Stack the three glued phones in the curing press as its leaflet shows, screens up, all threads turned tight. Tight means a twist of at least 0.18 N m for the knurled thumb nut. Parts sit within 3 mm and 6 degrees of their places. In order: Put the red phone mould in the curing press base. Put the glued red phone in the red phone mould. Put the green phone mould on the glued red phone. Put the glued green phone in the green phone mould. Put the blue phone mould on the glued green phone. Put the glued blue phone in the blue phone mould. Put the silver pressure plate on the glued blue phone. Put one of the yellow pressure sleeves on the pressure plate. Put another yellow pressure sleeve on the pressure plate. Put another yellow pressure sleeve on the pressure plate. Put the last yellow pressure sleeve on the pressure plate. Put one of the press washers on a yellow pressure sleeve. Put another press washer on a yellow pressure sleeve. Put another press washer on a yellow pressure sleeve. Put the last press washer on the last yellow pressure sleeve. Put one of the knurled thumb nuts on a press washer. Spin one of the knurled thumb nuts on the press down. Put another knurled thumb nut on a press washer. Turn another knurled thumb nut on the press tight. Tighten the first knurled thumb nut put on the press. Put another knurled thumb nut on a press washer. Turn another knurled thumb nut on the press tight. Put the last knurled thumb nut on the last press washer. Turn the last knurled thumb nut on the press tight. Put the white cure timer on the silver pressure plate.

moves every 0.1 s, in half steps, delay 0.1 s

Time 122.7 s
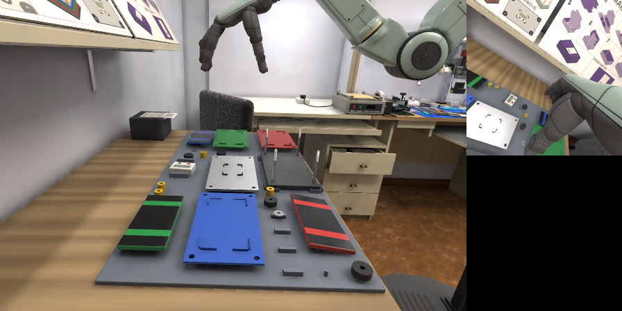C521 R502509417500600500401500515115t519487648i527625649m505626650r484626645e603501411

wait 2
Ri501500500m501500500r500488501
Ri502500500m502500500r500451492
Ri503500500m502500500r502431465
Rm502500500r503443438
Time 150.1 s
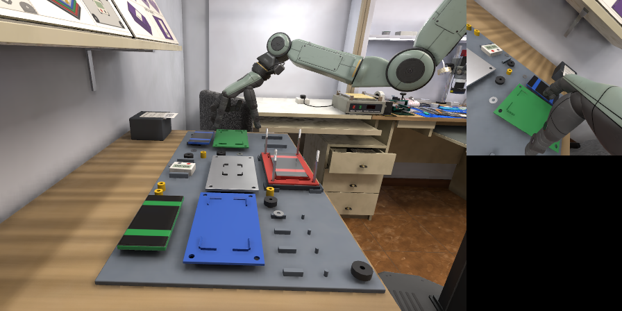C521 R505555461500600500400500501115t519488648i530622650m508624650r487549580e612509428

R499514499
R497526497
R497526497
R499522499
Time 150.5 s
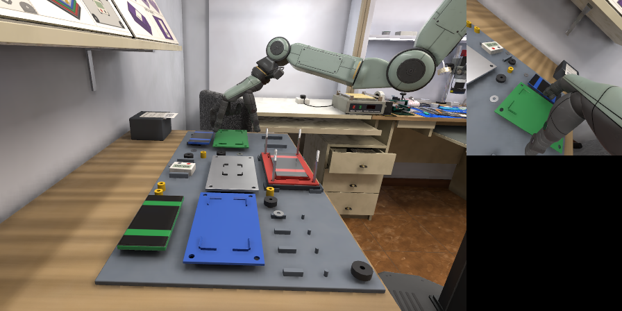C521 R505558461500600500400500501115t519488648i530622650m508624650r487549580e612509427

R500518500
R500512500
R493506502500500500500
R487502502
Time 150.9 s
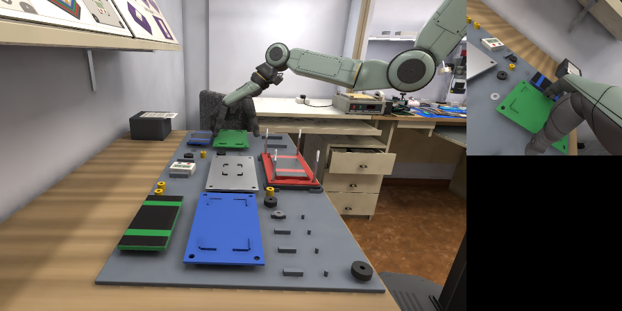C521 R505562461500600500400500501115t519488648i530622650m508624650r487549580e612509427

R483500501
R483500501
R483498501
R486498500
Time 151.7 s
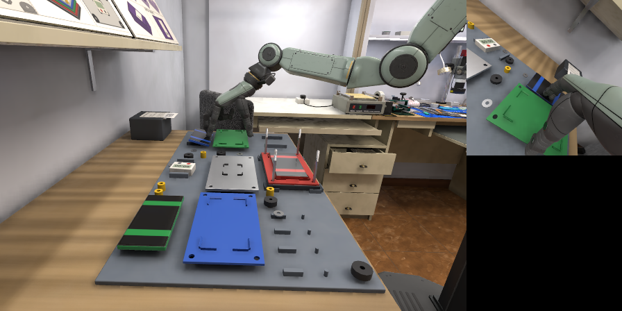C521 R500562461500600500400500501115t519488648i530622650m508624650r487549580e608507429

hold
Rt500503501i500501500
Rt500507501i500497500m500496500
R503500500i500493500m500493500
Rt500504500m500490500
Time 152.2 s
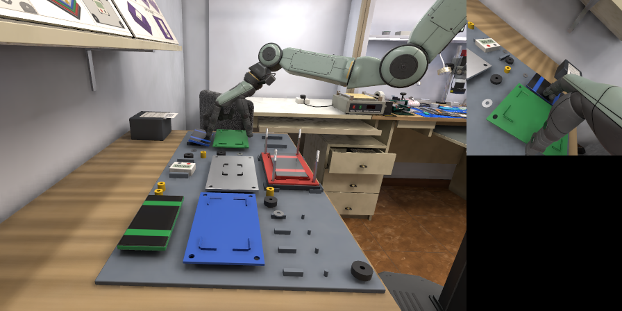C521 R500562461500600500400500501114t519490648i530622650m508624650r487549580e608507429

R503500500t500503500m500495500
R503500500500500503500t500503500i500497500m500496500
R504502501t500499500i500501500m500500499
Rt500507501i500497500m500495500r500500499
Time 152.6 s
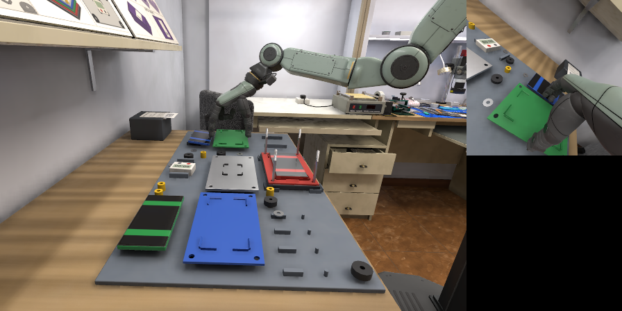C521 R500562461499600500400499501098t519498649i530615650m508614650r487549580e609507428

R503502500t501520501i500491501m500490500r500500496
R501504499t501532500i499484501m500485499
R500508500t501527498i499486500m500488499r500500496
Rt500483498i501508499m500509500r500500503
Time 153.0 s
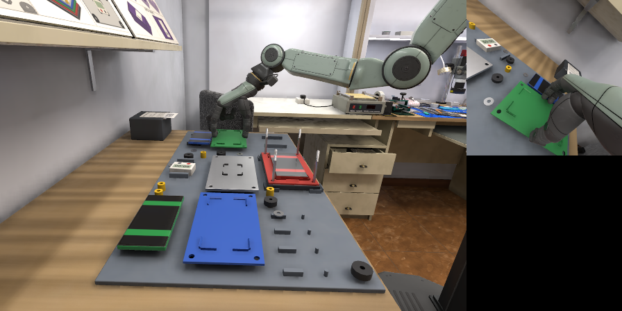C521 R501562461498600500400498501079t520510650i530608651m508606650r487549577e609508428

R500510500t500473498i501512499
Rt500470497i501514498r500500504
Rt500491498i500504499m500505500
Rt500502500i500499500
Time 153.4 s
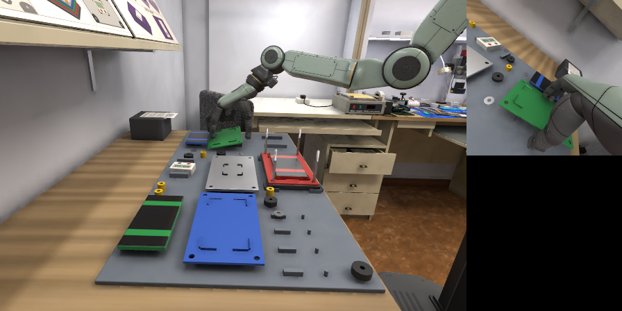C521 R501563461498600500400498501098t519496648i531614650m508612649r487549579e609508428

Rt500508501i500495500m500496500
Rt500509501i500493500
Rt500508500i500494500m500495500
Rt500507500i500493500m500495500
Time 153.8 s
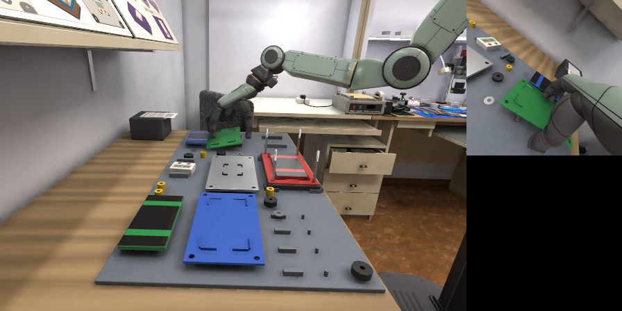C521 R501563461498600500400498501091t519501648i531610649m508610649r487549580e609508428

Rt500506500i500493500m500495500
Rt500506500i500493500m500495500
Rt500506500i500494500m500495500
Rt500505500i500494500m500495500
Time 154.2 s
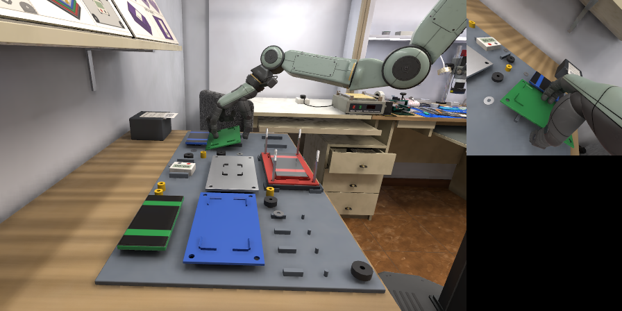C521 R501563461498600500400498501075t520509648i531601649m508605649r487549580e609508428

Rt500505500i500495500m500495500
Rt500505500i500495500m500495500
Ri500495500m500495500
Rt500504500i500495500m500495500
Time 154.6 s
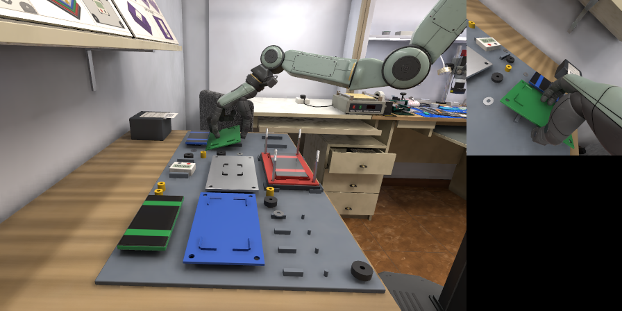C521 R501563461498600500400498501064t520516648i531596650m508600649r487549580e609508428

Rt500499500i500495500m500495500
Ri500495500m500495500
Ri500495500m500495500
R503504500m500495500
Ri500495500m500495500
Ri500495500m500495500
Ri500495500m500495500
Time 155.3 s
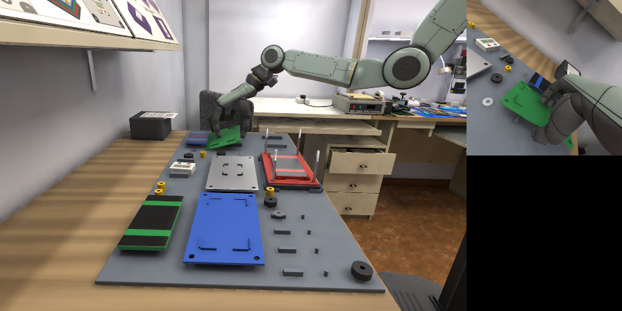C521 R500562461497600500400497501058t519515648i531591650m508594650r487549580e609508428

Ri499495500m500495500
Ri499494500m500495500
Rm500495500
Ri500493500m500494500
Ri500493499
Ri500492499m500494499
Ri500492499m500494499
Rm500494499
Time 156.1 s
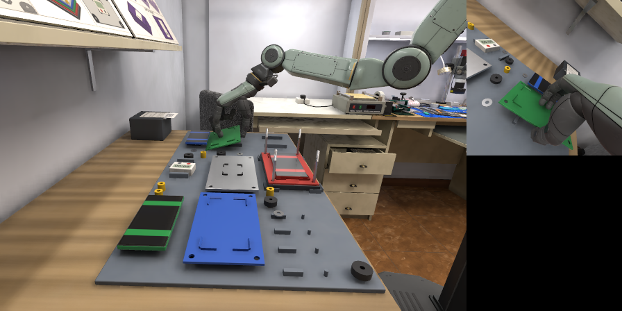C521 R500562461497600500400497501053t520514648i531585651m509587650r487549580e609508428

Ri499492499m500495500
Ri499492499m500495500
Ri499492499m500495500
Ri499492499m500494499
Ri499492499
Rm499494500
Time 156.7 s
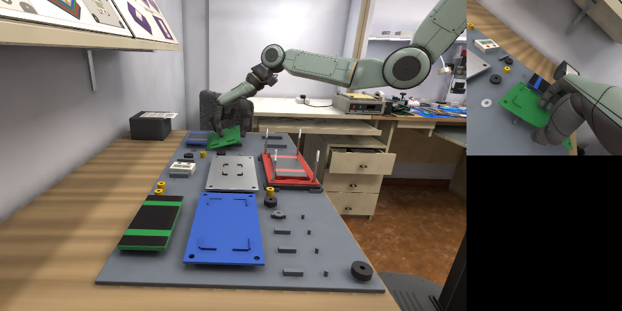C521 R500562461496600500400496501049t520513648i531581651m509583650r487549580e609508428

Ri500491499
Rm500495500
Ri500491499m500494499
Ri499491499m500494499
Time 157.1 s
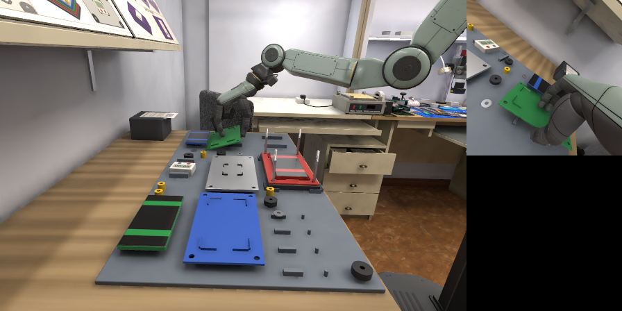C521 R500561461496600500400496501047t519513648i531578651m508580650r487549580e609508428

Ri499491499m500494500
Ri499489498m500495500
Ri499488498m500495500
Ri499488498m500494499
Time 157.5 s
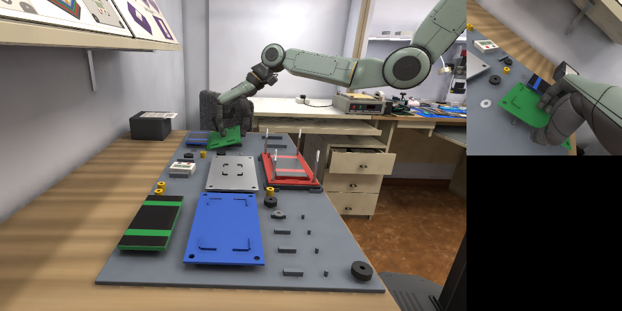C521 R500561461496600500400496501044t520512648i532574652m509575650r487549580e609508428

Rm500495500
Rm500495500
Rm500495500
Ri499498500m500495500
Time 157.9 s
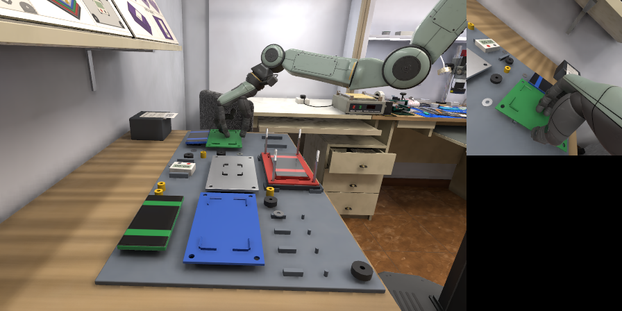C521 R500562461497600500400497501031t520515648i532564650m508567650r487549580e609508428

Rt501518499i498493498m499495498r500500499
Rt502531495i497487495m499490494r500500496
Rt503538491i496484493m498486492
Rt502524494i497490496m499491496r500500496
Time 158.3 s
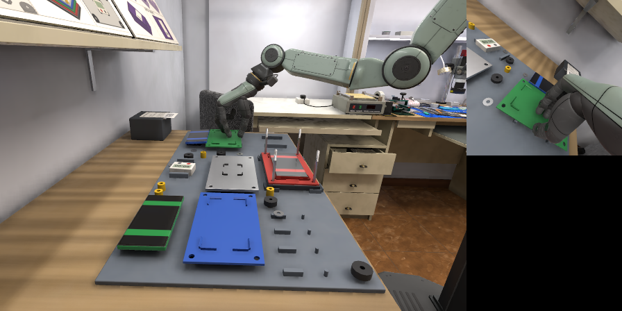C521 R501562461498600500400498501018t520523648i530560649m508561649r487549579e609508428

Rt501512497i499498499m500497500r500500497
Rt501506499i499495499m501500502r500500497
Rt500497502i502506502m502509505r500500505
Rt500500502i501504502m501507504r500500505
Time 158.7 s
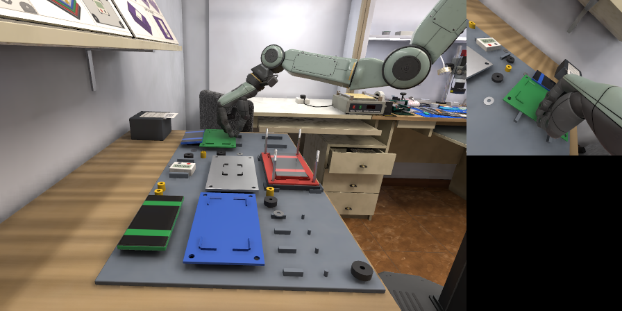C521 R501562461498600500400498501000t520541646i529553647m507552645r487549573e609508428

Rt500504500i501505501m501505502r500500502
Rt500506499m500501500r500500498
Rt501507499m500500499
R499504499t501507498i500498500m500497499r500501498
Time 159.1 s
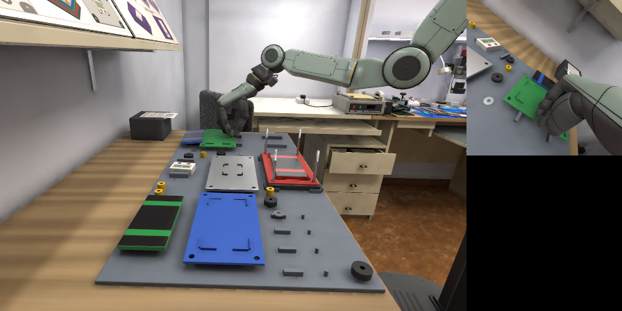C521 R501562461498600500400498501000t520541647i529555648m508558648r487549577e609508428

Rt501508498r500501498
R500502500t501508498i499497500m500497500
R500502500t501510497i499497499r500500499
Rt501508498i499498499r500500499
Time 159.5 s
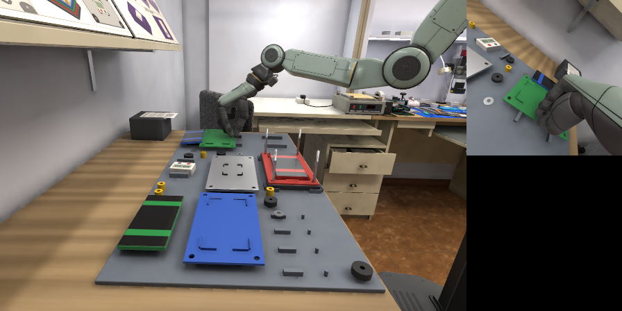C521 R501562461498600500400498501000t520542648i530555648m508555647r487550574e609508428

Rt500502499i501500500m500501501
Rm500502501r500500501
R500500500
R501494499500500497500t500502500
R507486498t500504500i499503501m500502500
R517480499t500505499i499503500
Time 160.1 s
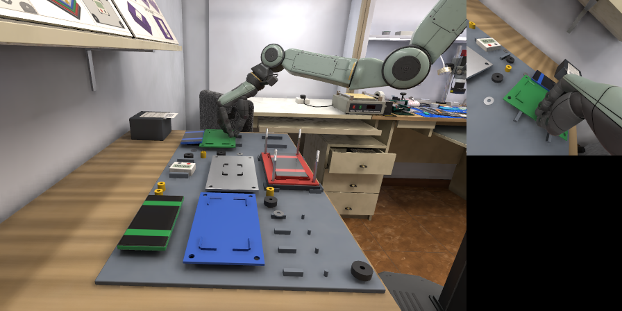C521 R501562461499600500400499501000t520542647i531555649m508557648r487549575e609508428

R532480498t501506498i499501499m500500499
R551482493t501505498i500499499
R568488489t501505498m500498499r500500499
R572496491t501506498i499497499
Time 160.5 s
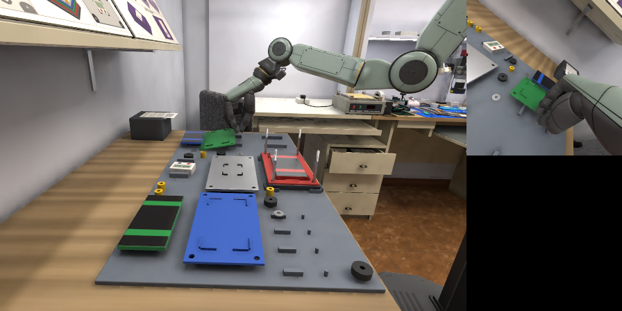C521 R508558460499600500400499501000t520546647i530559649m508558648r487549575e615511426

R568504492t501506498m499498499
R554508495t501507498i499496499m499497499r500500499
R539508496t501508497i499496498m499497498
R524506498t501504499i500498499m500499499r500501497
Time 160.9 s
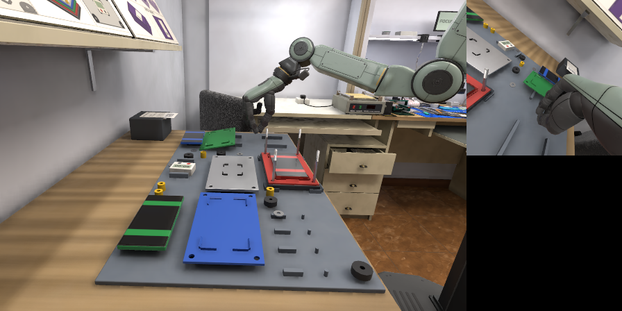C521 R523558459499600500400499501000t520546646i530558649m507558648r487549574e627515421

R513504498t500496501i500502500m501503501r500501497
hold
Rt500497501r499500500
Rt500499501i501502501m500502501r500498509
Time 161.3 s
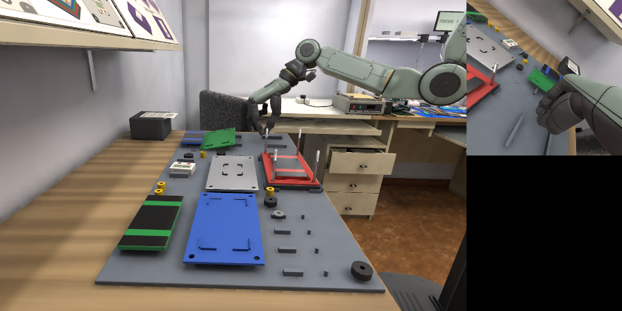C521 R526558458499600500400499501000t520544647i530559649m508559648r487550571e630516420

Rt500502501m500502501
Rt501503501i501504502
Rt522510499i503520504m501512505r500499505
Rt548528487i508562498m502545509r499501526
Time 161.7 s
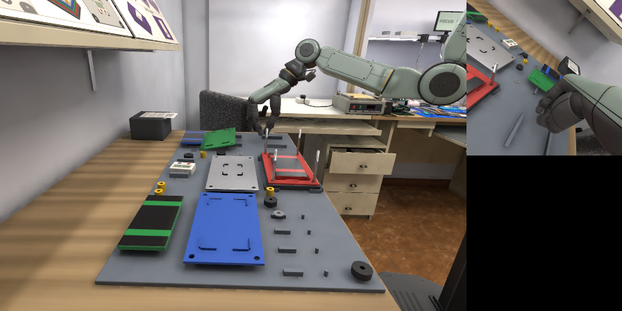C521 R526558458500600500400500501000t520544648i531562650m508561649r487548579e630516420

Rt555546469i507590478m500590495r495539560
Rt534557454i505582462m497594476r492602547
Rt500554452i497546469m496565470r492620504
Rt489533471i495517485
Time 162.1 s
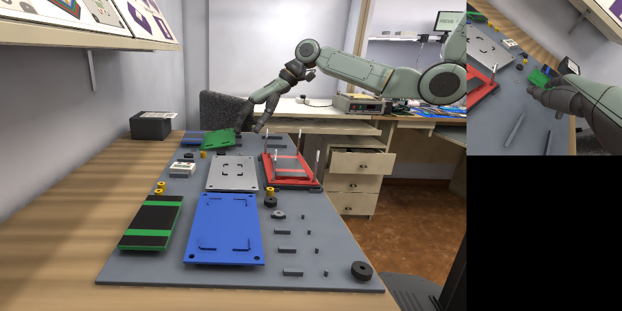C521 R526559458500600500400500501038t577580628i539641641m510633655r484567631e630516420

Rt492512489i496505495m499512489
Rt494504499m499508492r500507493
R501504499t496502499i500501498
R503516494
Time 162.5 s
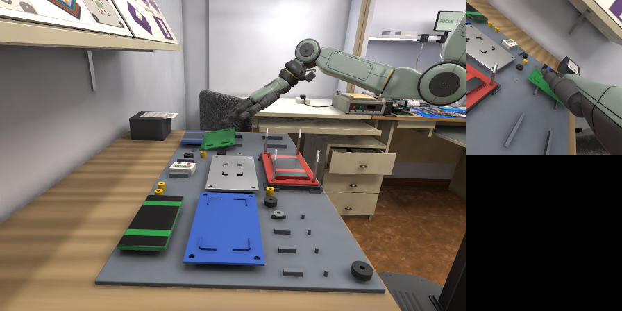C521 R526558458500600500400500501035t572622590i535671617m506681625r477673618e630516420

R500528492
R500532494
R501530499
R500526500
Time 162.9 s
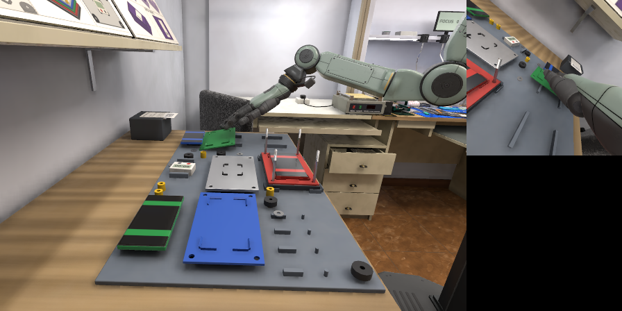C521 R526564457500600500400500501035t569624589i535672616m506684622r477674617e631516419

R500522500
R500516500
R503512500
hold
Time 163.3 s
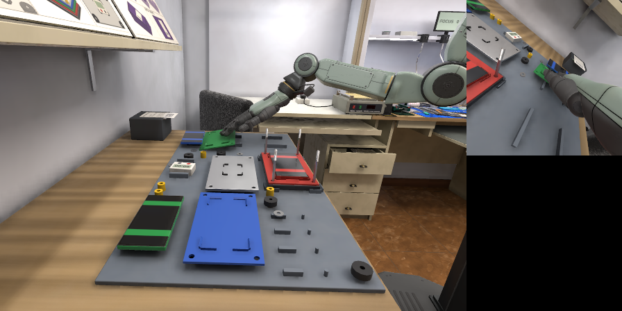C521 R526568457500600500400500501035t569624589i535672616m506684622r477674617e631516419

Rm500501498
hold
Rm500499500
Rm500499501
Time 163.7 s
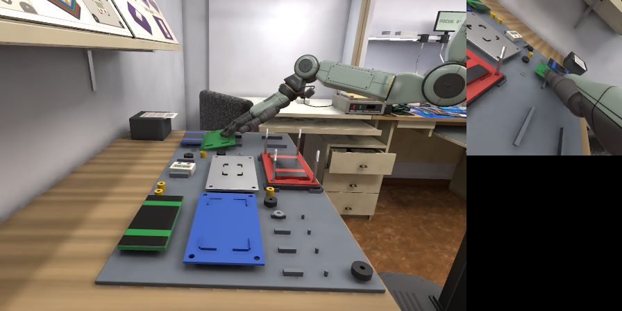C521 R527569457500600500400500501035t569624589i535672616m506685621r477674617e632516419

hold
Rm500499502
R501502499
R504504496
R504508496
R504512498m501499501
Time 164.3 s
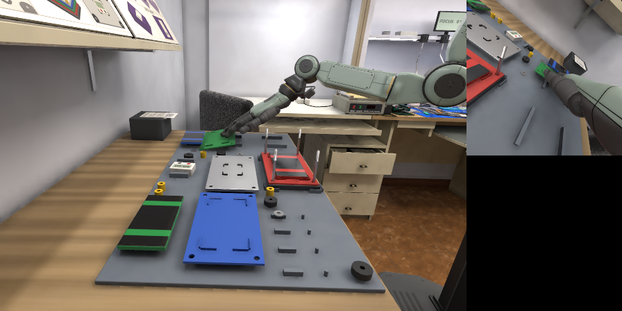C521 R527569457499600500400499501035t569624589i535672616m505685621r477674617e632516419

R506510500
R508506500
R511502500m501496504
R517502499m501495505
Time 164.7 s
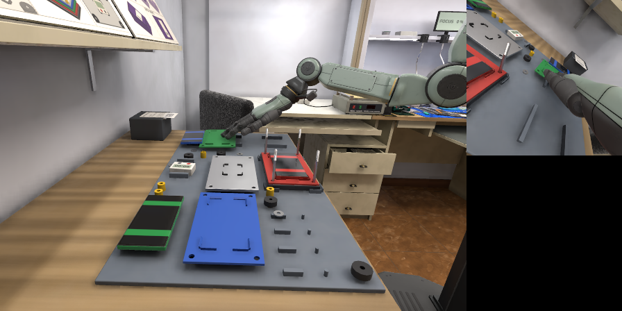C521 R528571457499600500400499501036t569624589i535672616m506687618r477674617e633517418

R523502499m500495506
R523502499m500496505
R523502499
R523504499m500495506
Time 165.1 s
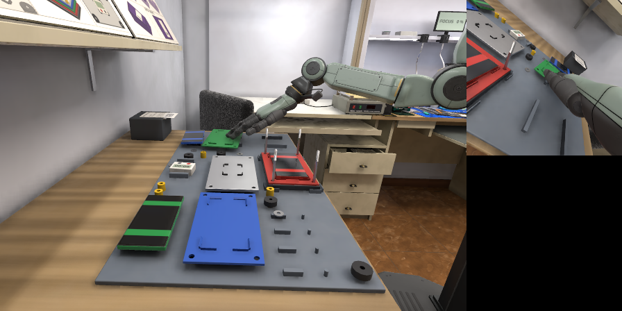C521 R532571457498600500400498501036t569624589i535672616m506685620r477674617e637517417

R523504499m499495506
R520504499
R517504499m499495506
R511504500
